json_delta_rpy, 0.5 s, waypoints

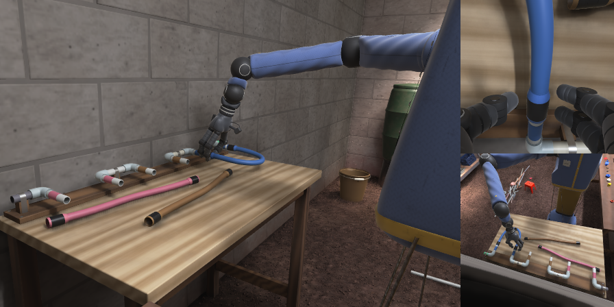R 940 -197 61, 32 13 -94, -19 98 7, 47, tips 0 -35 176, 15 34 178, -15 34 178. Base. Camera -27 760 395, 65 -72 -24, -74 -67 4

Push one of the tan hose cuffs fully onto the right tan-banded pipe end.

{"arm": {"position": {"x": -5.0, "y": -1.0, "z": 22.6}, "rotation": {"roll": -0.7, "pitch": 0.0, "yaw": 0.7}, "grip": 0.33, "thumb": {"thumb_x": 0.0, "thumb_y": -1.8, "thumb_z": -0.1}, "index": {"index_x": 0.0, "index_y": 2.2, "index_z": -0.1}, "middle": {"middle_x": 0.0, "middle_y": 2.0, "middle_z": -0.1}}, "base": {"forward": 0.1, "left": 0.0, "turn_left": 0.0}}
